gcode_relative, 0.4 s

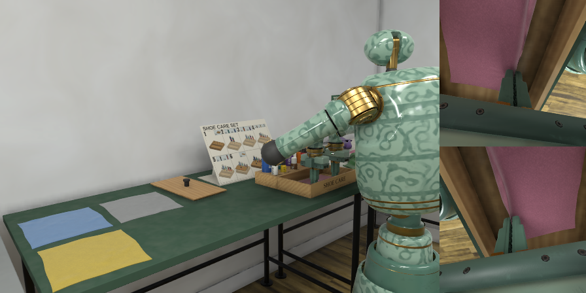R 345 -80 37, 0 0 -100, 100 -1 0, 2. L 342 80 37, 0 0 -100, -100 0 0, 2. Base. Camera -515 1289 466, 76 -62 -18, -64 -77 -3

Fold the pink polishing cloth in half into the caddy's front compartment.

T1 G91 G1 X-4.3 Y-0.4 Z-6.5 A0.0 B0.0 C0.0 S0.0
T2 G91 G1 X-3.9 Y-0.1 Z-6.9 A0.0 B0.0 C0.0 S0.0
